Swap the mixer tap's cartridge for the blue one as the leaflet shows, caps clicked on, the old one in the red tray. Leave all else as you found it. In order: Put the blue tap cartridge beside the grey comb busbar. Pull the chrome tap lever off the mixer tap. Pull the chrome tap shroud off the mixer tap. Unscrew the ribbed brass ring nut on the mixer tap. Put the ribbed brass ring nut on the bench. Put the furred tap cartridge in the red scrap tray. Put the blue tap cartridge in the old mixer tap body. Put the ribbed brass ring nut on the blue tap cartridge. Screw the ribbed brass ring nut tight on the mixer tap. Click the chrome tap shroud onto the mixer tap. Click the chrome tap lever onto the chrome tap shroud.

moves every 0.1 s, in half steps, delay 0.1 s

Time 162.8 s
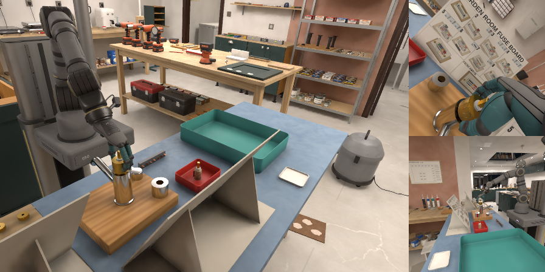C528 R447598391499600500580501439046t513510604i520569606m505569605e384524465

R503498497499458498500
R501500498
R500500500500494500500
hold
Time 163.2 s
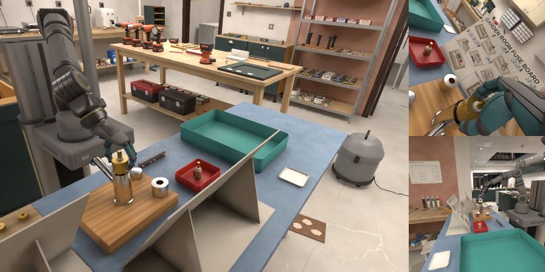C528 R447598391500600500594500466046t513510604i520569606m505569605e385525461

hold
Rt500502500i500498500m500499500
Rt500507500i500493500m500493500
Rt500512500i500488500m500488500
Rt500512500i500489500m500488500
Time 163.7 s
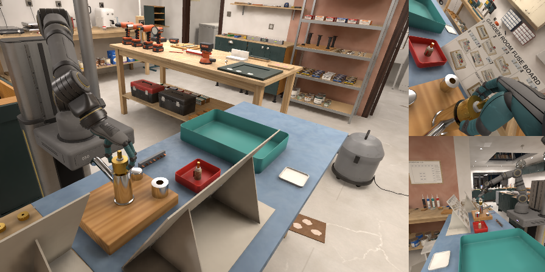C528 R447598391500600500594500466043t513511604i520567606m505567605e385525461

Rt500507499i500497499m500497499
Rt502524493i498490497m500491496
Rt504539484i498482494m499483492
Rt504541482i498480494m499481492
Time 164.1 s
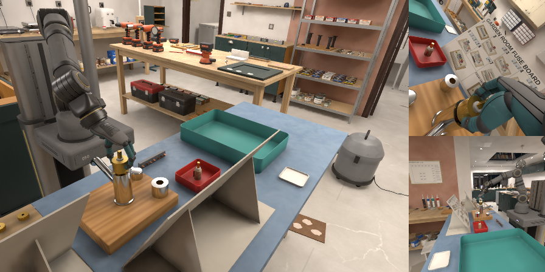C528 R447598391500600500594500466032t513517604i520562605m505563605e385525461

R501500498500502500500t504541480i497477492m499478491
R502500499500520500500
R502500499500544500500
R501500498500560500500
R501500498500564500500
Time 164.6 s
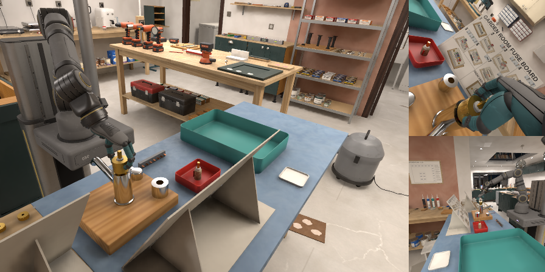C528 R447598391500600500591500458032t512517604i520561605m505562605e384524462

R501500498500558500500
R501500498500550500500
R499498498501542498500
R499498498501534498500
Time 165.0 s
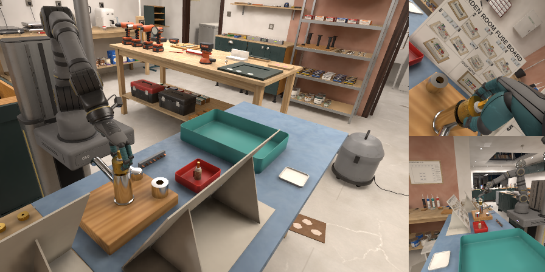C528 R447598391500600500571500430031t510517604i520561605m505563605e384523467

R499498496500524500500t509541480i498478493
hold
hold
hold
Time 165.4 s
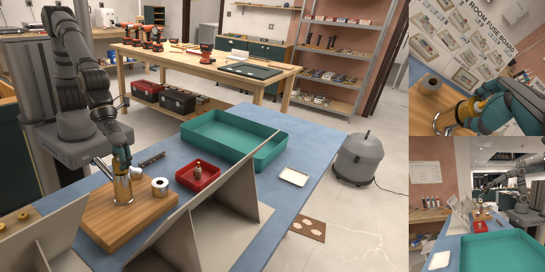C528 R447598391500600500560500420031t509517604i521560605m505563605e384523468

hold
R499500498500516500500t511542480
R499500498500528500500
R499498498500528500500
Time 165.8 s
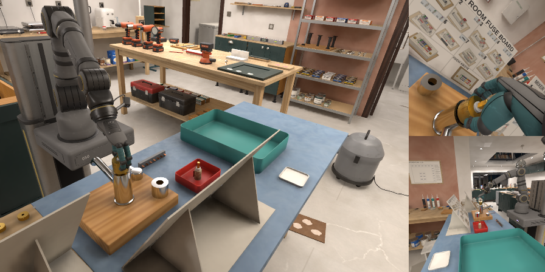C528 R447598391500600500558500419031t509517604i522560605m505562605e384523468

R499498498500518500500
hold
Rt513542480i495478493m499478491
hold
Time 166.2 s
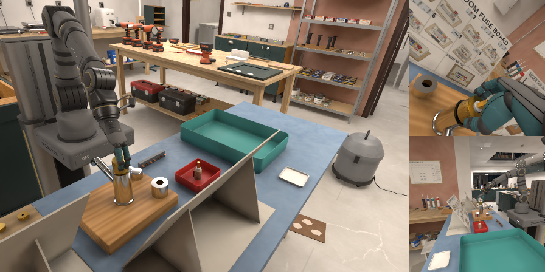C528 R447598391500600500548500412031t509518604i522560605m505562605e385523468

hold
Rt506523493i498488497m500489496
Rt498500500i501499500m501500500
Rt498499500i501500500m501501500
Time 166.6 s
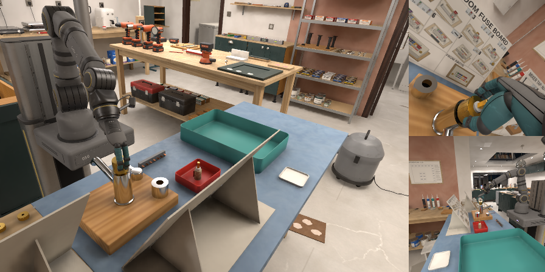C528 R447598391500600500548500412032t511517604i521561605m504562605e385523468

Rt499499500i501501500m501502500
Rt500499500i500502500m500502500
Rt500499500i500502500m500503500
Rt501491499i499509499m500508500
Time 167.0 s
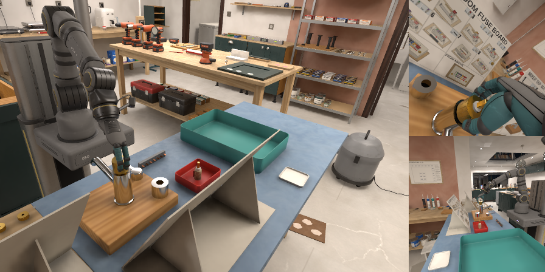C528 R447598391500600500547500412038t510514604i522564605m505565605e385523468

Rt502488500i499514500m500513500
Rt502485500i499517500m500517500
Rt502489500i499511500m500512500
Rt501494500i499504500m500505500
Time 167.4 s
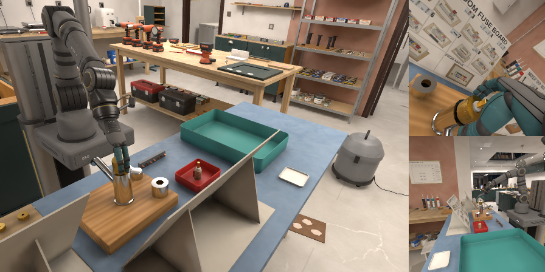C528 R447598391500600500547500412068t512500604i521580605m505582605e384523468

Rt501498500m500499500
hold
R501498498
R501488498
R500470500
R500446500
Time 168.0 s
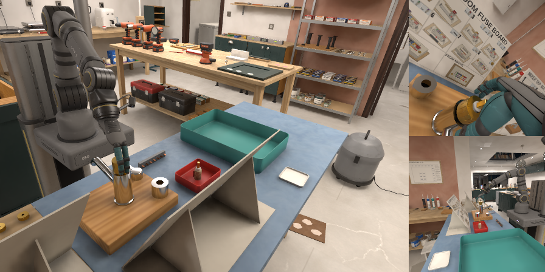C528 R447597391500600500547500412070t512498604i520581606m505581605e384523469

R500424500
R510418503
R525428507500502500500
R554450516500504500500
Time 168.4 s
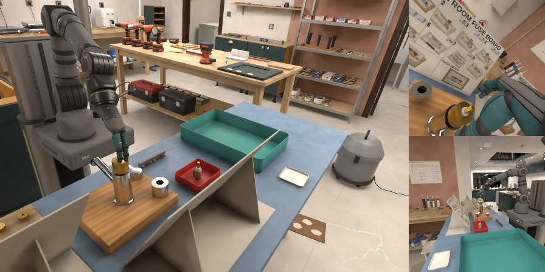C528 R447587391500600500547500412070t512498604i520581606m505581605e383523471

R582470526500506500500
R599498532502508501500
R602524535501508498500
R586560529501508498500
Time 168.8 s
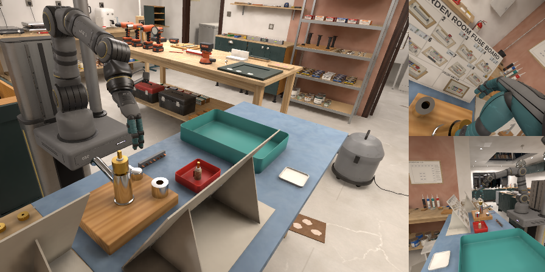C528 R461581395499600500544500410070t512498604i520581606m505581605e388524467

R561592520499510498500
R536618512500510500500
R517628506500508500500
R506618502500506500500e534516472
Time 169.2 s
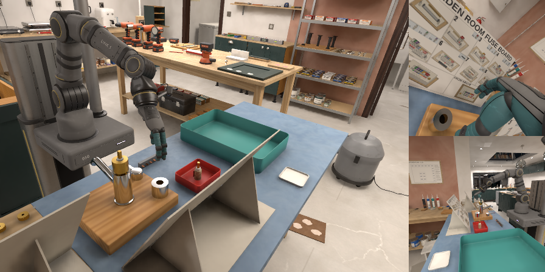C528 R471596399500600500539500408070t512498604i520581606m505581605e396527462

R502596501
R498566499
hold
hold
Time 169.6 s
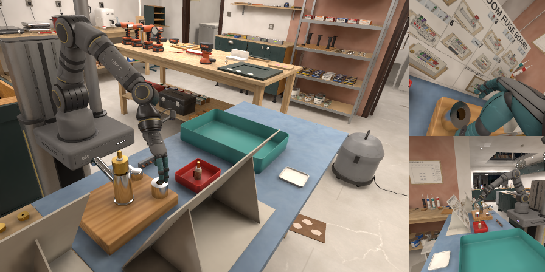C528 R471612399500600500537500407070t512498604i520581606m505581605e400529459

hold
R501500498
hold
R501502498
R501514498
R501530498
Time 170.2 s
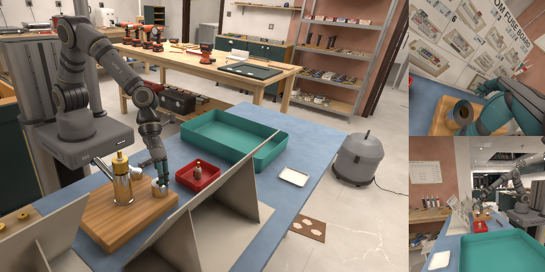C528 R471613399500600500537500407070t512498604i520581606m505581605e400529459

R501542498
R501546498
R498540499
R500530500
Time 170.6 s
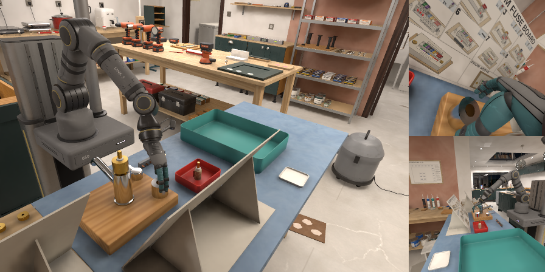C528 R471619399500600500537500407070t512498604i520581606m505581605e403531458

R499518498
hold
hold
hold
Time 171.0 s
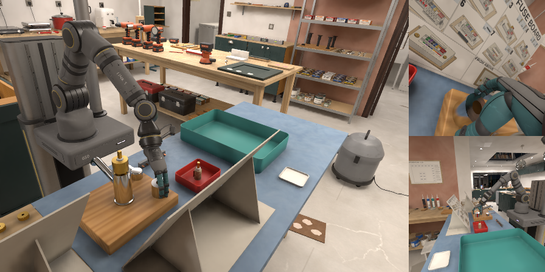C528 R471623399500600500537500407070t512498604i520581606m505581605e404531457

Rt500503500i500498500m500497500
Rt500509500i500493500m500492500
Rt500512500i500489500m500488500
Rt500512500i500489500m500488500
Rt500512500i500489500m500488500
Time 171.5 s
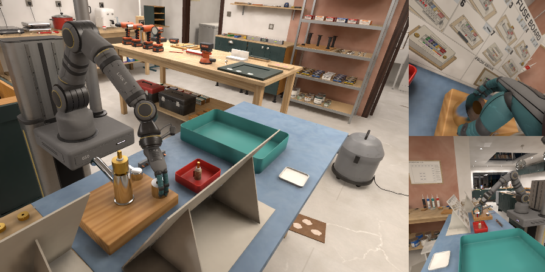C528 R471623399500600500537500407053t513507604i520572606m505572605e404531457

Rt500511500i500489500m500488500
Rt500503500i500499500m500498500
Rt501514498i499495499m500495498
Rt502525495i498491498m500490496
Rt502528494i498488498m500488496
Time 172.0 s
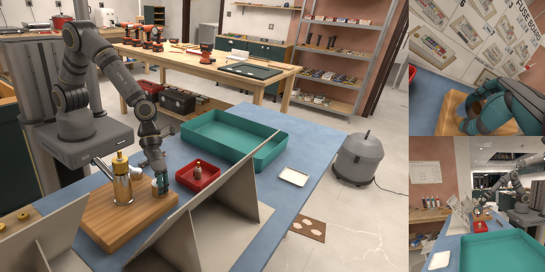C528 R471623399500600500537500407043t513510605i520567606m505566606e404531457

R500498500t502529493i499485498m500485496
R500484500
R500468500
R498438499i498486497
